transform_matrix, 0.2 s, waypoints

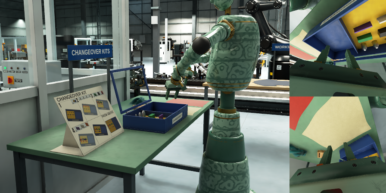R 355 -167 181, 21 31 -93, -82 57 1, 38. L 339 257 165, 31 -38 -87, 77 64 0, 51. Base. Camera -92 2100 504, 31 -93 -17, -95 -31 -1
right matrix: -0.535 -0.818 0.211 0.355 -0.757 0.575 0.312 -0.167 -0.376 0.007 -0.927 0.181; gripper: 0.038
left matrix: -0.555 0.772 0.310 0.339 0.673 0.636 -0.377 0.257 -0.488 -0.001 -0.873 0.165; gripper: 0.051
base: 0.000 0.000 0.000

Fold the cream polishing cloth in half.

right matrix: -0.510 -0.838 0.194 0.356 -0.779 0.546 0.309 -0.175 -0.365 0.006 -0.931 0.178; gripper: 0.050
left matrix: -0.526 0.804 0.278 0.344 0.708 0.595 -0.381 0.238 -0.471 -0.004 -0.882 0.167; gripper: 0.050
base: 0.000 0.000 -0.001
